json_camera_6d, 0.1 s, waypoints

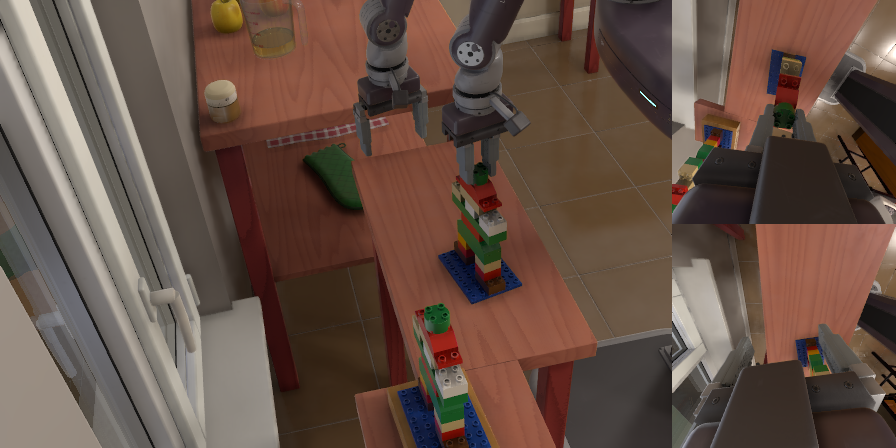R 101 -151 1388, 12 75 65, 93 -32 19, 94. L 221 -85 1238, 12 75 65, 93 -32 19, 29. Base. Camera 1759, -12 -75 -65
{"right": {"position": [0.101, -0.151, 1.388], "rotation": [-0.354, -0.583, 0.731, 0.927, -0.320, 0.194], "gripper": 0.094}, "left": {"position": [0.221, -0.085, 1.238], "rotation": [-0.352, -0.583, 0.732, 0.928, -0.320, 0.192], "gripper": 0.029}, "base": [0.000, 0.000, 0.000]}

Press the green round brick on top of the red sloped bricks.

{"right": {"position": [0.101, -0.151, 1.387], "rotation": [-0.355, -0.585, 0.729, 0.927, -0.320, 0.194], "gripper": 0.094}, "left": {"position": [0.221, -0.085, 1.238], "rotation": [-0.353, -0.582, 0.733, 0.928, -0.317, 0.196], "gripper": 0.000}, "base": [0.000, 0.000, 0.000]}
